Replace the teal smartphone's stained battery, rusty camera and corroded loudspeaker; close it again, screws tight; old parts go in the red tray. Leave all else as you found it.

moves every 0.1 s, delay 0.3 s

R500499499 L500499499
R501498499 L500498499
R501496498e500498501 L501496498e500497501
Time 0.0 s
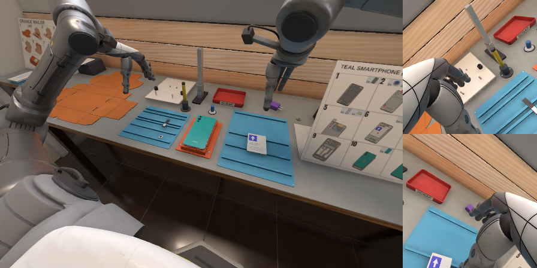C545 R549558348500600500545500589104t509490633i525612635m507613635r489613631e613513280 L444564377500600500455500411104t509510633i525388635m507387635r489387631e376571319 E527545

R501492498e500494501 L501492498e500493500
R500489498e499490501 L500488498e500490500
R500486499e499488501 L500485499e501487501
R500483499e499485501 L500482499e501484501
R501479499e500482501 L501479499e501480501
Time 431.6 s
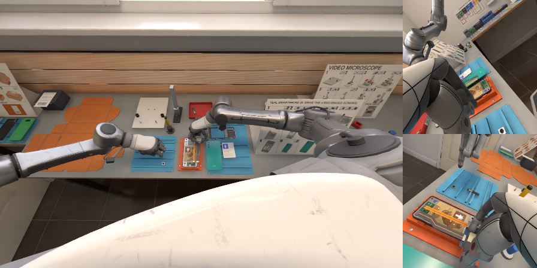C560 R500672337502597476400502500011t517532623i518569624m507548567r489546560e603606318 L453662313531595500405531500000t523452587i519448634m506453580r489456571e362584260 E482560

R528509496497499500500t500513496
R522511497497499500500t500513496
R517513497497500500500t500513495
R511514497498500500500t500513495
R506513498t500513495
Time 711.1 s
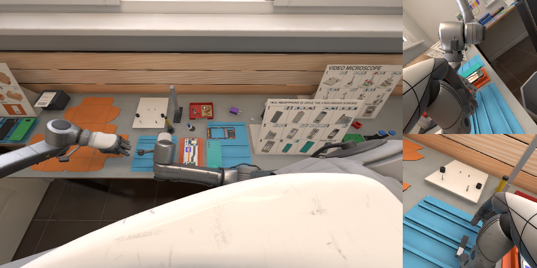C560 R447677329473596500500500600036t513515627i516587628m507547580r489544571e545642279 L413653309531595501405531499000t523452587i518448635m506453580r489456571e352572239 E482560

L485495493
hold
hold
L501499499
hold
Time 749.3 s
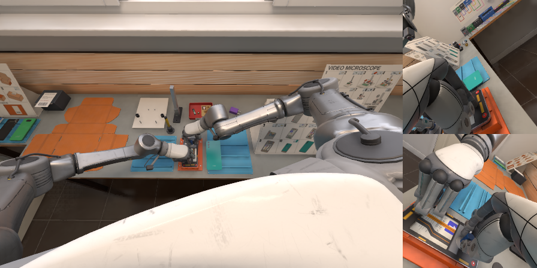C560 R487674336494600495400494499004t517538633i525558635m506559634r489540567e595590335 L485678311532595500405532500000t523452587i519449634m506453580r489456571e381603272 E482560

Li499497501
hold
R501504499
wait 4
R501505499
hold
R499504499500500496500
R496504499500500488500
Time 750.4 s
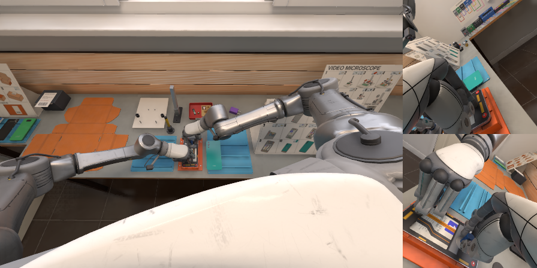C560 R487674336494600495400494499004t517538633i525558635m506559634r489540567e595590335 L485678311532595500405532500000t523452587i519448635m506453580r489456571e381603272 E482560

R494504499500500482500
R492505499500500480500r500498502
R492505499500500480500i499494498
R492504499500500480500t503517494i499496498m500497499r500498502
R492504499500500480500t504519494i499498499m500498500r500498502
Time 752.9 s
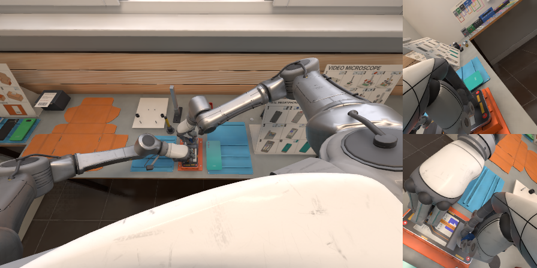C560 R487668336526597496403526499004t517538633i525557635m506560634r489536573e579582345 L485678311532595500405532500000t523452587i519448634m506453580r489456571e381603272 E482560

Li500502500
hold
L499509499
R500497500 L499506499i499500500
R500494501500501500500 L498504499
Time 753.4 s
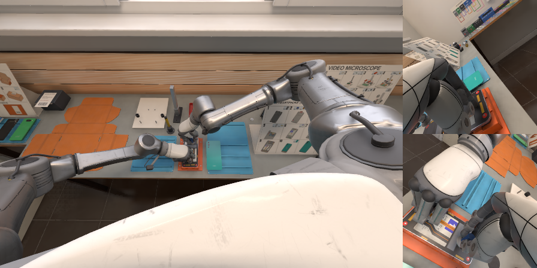C560 R488668336522598495402522499004t517538633i525557635m506560634r489536573e583582344 L486678311532595500405532500000t523452587i519449634m506453580r489456571e381603272 E482560

R500492506501504502500 L493499500
R500491513501508503500 L487493500i500501500
R500494523502513505500 L479486499
R499497531503518506500 L470482497
R499502538504523508500 L461482496
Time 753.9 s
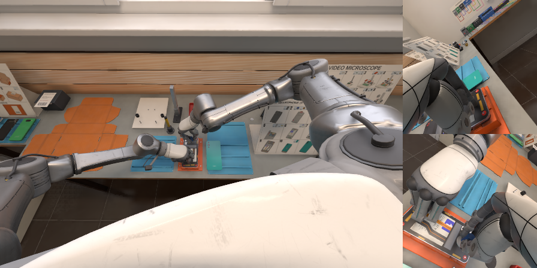C560 R487665338519598495402519505004t517538633i525557635m506560634r489536573e585581343 L483677310531595500405531500000t523452587i519448635m506453580r489456571e379601270 E482560

R499506542504525509500 L455484495
R500510540504524508500 L450484495
R500513534504520507500 L447485495
R500519524503515505500 L446485495
R500523514503510504500 L446485494
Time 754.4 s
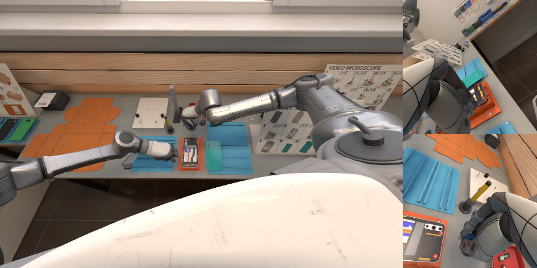C560 R486666356506600494408507539004t517538633i525557635m506560634r489536573e591588337 L465669309531595501405531500000t523452587i519450634m506453580r489456571e369594263 E482560

R500524507e493518491 L446484494
R500522501e493513494 L446485494500500501500
R500516500 L446485494
R500511499 L447485495
R500506499 L447484495
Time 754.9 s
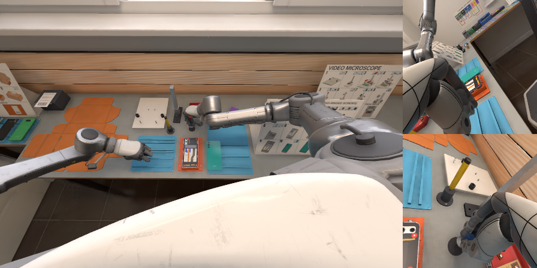C560 R486676366498600497417500556004t517538633i525557635m506560634r489536573e590601330 L437660306531595501405531500000t523452587i519450634m506453580r489456571e357583248 E482560

R501504499 L448485494
L453487495
L461489496
L473492497499500501500
L484494498
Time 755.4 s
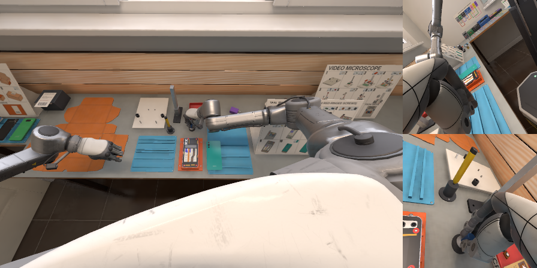C560 R486681366498600498417500556004t517538633i525557635m506560634r489536573e589604329 L407652303531595501405531500000t523452587i519450634m506453580r489456571e350571235 E482560

L493497499
hold
hold
hold
Rt501507498i499497499m500497499
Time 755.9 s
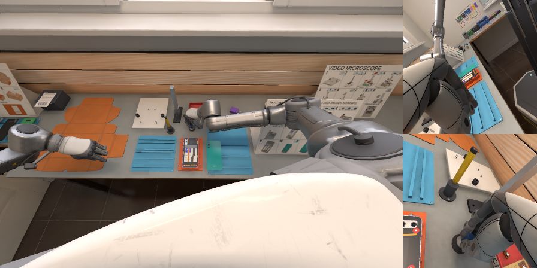C560 R486681366498600498417499556004t517538633i525557635m506560634r489536573e589604329 L398650303530595500405530500000t523452587i519450634m506453580r489456571e349568233 E482560

Rt500499500i500499500m500499500 L501499499
Ri500501500m500501500
hold
Rt500500499i500501500m500501500
Rt500499500i500501500m500501500
Rt499495500i500506500m500506500
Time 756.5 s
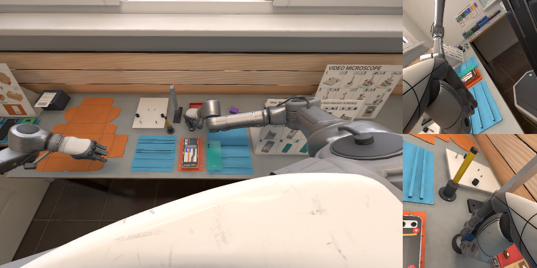C560 R486681366498600498417499556007t516536633i525559636m506561635r489536573e589604329 L398650303530595500405530500000t523452587i519450634m506453580r489456571e349568233 E482560

Rt498490501i500514499m500512500r500504499
Rt498488501i500517499m500514500r500506499
Rt498490501i500513500r500506499
Rt499495500m501505500
Rt500499500i500501500r500502500
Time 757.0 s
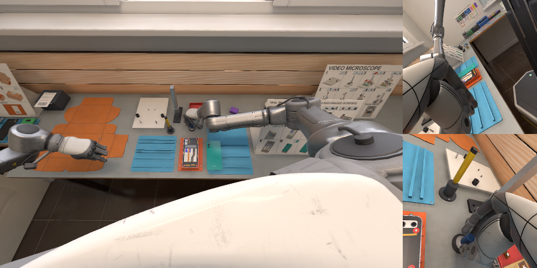C560 R486681366498600498417499556024t515529634i525568635m506570635r489538572e589604329 L398650303530595500405530500000t523452587i519450634m506453580r489456571e349568233 E482560

Rt500502500
hold
Rt500501500
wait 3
R501497499 L501497499
R501491499e498492501 L501491499e501493502
R501483499e498483501 L501483499e501484503
R501476500e498477502 L501476499e500478502
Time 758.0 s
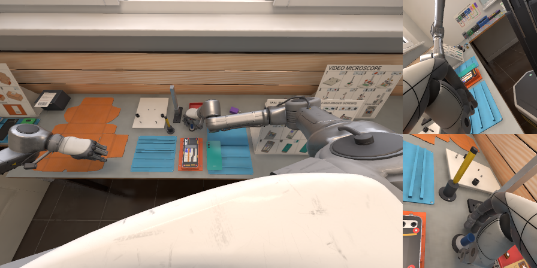C560 R486681366498600498417500556037t514524634i525577635m507577635r489543571e589604329 L398650303530595500405530500000t523452587i519450634m506453580r489456571e349568233 E482560

R501473499e499476503 L502473499e500478501
R501474499e499477502 L501474500e500479501
R501477499e499478501 L501476500e501480502
R501479500e498479501 L501479500e501480503
R501479500e498479501 L502479499e501480503
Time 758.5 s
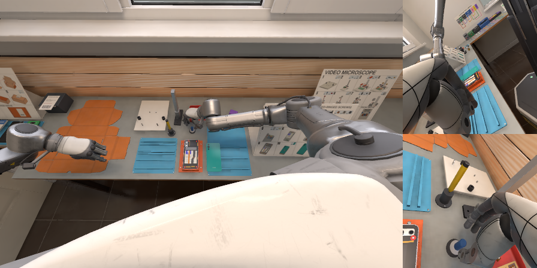C560 R486680366498600498417499556037t514524634i525577635m507577635r489543571e589603329 L398648302530595500405530500000t523452587i519450634m506453580r489456571e349567232 E482560

R501480499e498479501 L502480499e501481502
R501485499e497482499 L501484499e502485503
hold
hold
R501500499
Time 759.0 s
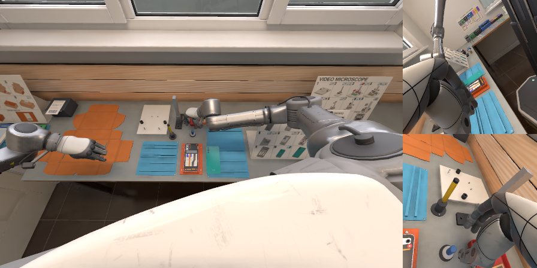C560 R486680366498600498417499556037t514524634i525577635m507577635r489543571e589602329 L398648302530595500405530500000t523452587i519450634m506453580r489456571e349566233 E482560

hold
hold
R498495498t500497500i500503500m500503500
R493491498t499496500i500504500m500504500
R485485497501500499500
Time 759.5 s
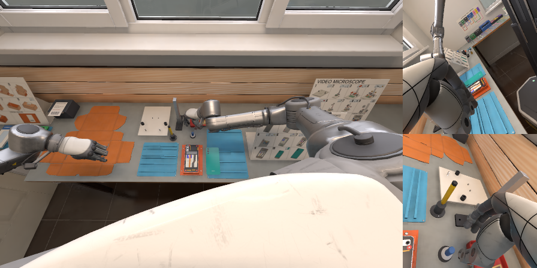C560 R486681366498600498417500556037t514524634i525577635m507577635r489543571e589604328 L398650302530595500405530500000t523452587i519450634m506453580r489456571e349568233 E482560

R478481496
R469479495501500499500
R464480495
R460485494501500499500
R460493494e461503508
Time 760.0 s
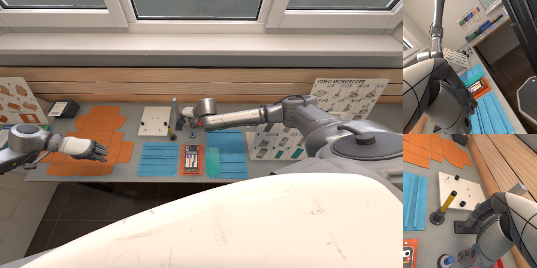C560 R480676365499600499417500556045t514520634i525581635m507581635r489543571e585603331 L398650303530595500405530500000t523452587i519450634m506453580r489456571e349568233 E482560

R465501494
R473508496
R483516497
R491522498
R497525498
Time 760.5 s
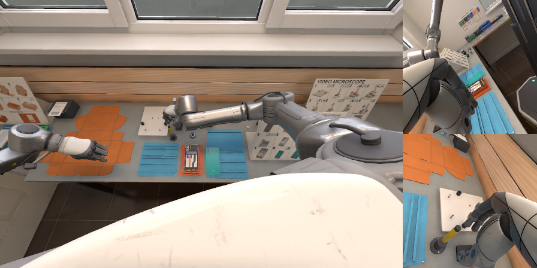C560 R459671362501600500417501556045t514520634i525581635m507581635r489543571e565606334 L398650302530595500405530500000t523452587i519450634m506453580r489456571e350568233 E482560

R500524498
R502519499
R502515499
R502509500
R501505500
